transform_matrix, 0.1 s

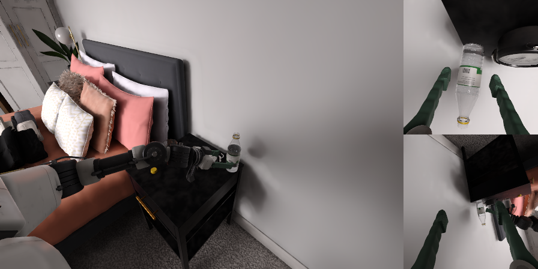R 499 -185 145, 54 64 -55, -75 66 3, 100. L 764 283 100, 79 -32 -52, 37 93 0, 82. Camera 255 50 626, 67 46 -58, 57 -82 0
right matrix: -0.383 -0.750 0.540 0.499 -0.390 0.661 0.641 -0.185 -0.837 0.034 -0.546 0.145; gripper: 0.100
left matrix: -0.478 0.373 0.795 0.764 0.192 0.928 -0.320 0.283 -0.857 0.000 -0.515 0.100; gripper: 0.082

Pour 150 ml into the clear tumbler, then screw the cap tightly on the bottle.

right matrix: -0.382 -0.750 0.540 0.499 -0.390 0.660 0.641 -0.185 -0.838 0.035 -0.545 0.145
left matrix: -0.478 0.372 0.795 0.785 0.192 0.928 -0.319 0.275 -0.857 0.000 -0.515 0.096
